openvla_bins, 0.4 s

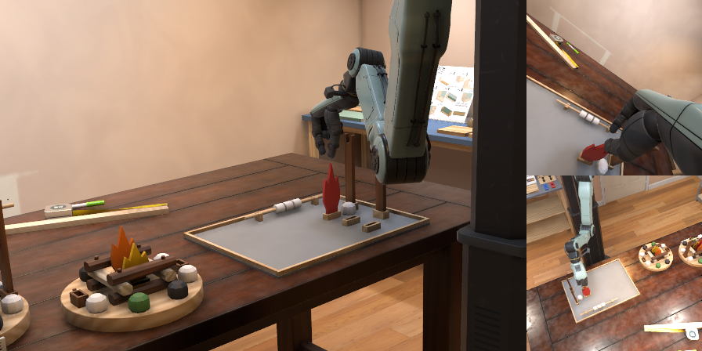R 162 -67 1852, 1 95 30, -52 -25 82, 5, tips 19 39 149, 21 73 150, 8 52 90, -13 48 79. Base. Camera 1504, -5 -97 -25

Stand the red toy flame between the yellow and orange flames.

136 131 135 128 128 128 10 128 128 128 128 128 128 128 128 128 128 128 128 128 128 128
